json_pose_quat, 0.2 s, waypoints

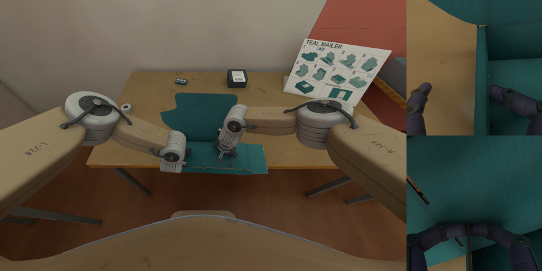R 430 -93 -2, 24 0 -97, 45 89 11, 0, tips 0 -16 124, 0 -1 126. L 438 131 25, 65 13 -75, 2 -99 -15, 82, tips 0 26 131, 0 -72 147. Base. Head 0 55. Camera 86 1 633, 57 0 -82, 0 -100 0
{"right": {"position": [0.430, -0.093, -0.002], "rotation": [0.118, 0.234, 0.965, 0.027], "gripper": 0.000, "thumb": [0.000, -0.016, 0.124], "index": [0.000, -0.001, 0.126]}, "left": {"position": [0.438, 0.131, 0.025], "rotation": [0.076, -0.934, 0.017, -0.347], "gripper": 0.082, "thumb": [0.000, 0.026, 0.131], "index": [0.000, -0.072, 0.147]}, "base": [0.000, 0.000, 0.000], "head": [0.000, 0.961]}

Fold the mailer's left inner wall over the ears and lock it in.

{"right": {"position": [0.430, -0.098, -0.015], "rotation": [0.120, 0.233, 0.965, 0.028], "thumb": [0.000, -0.013, 0.126], "index": [0.000, -0.011, 0.123]}, "left": {"position": [0.440, 0.128, 0.021], "rotation": [0.075, -0.925, 0.019, -0.372], "gripper": 0.078, "thumb": [0.000, 0.023, 0.130], "index": [0.000, -0.071, 0.148]}}
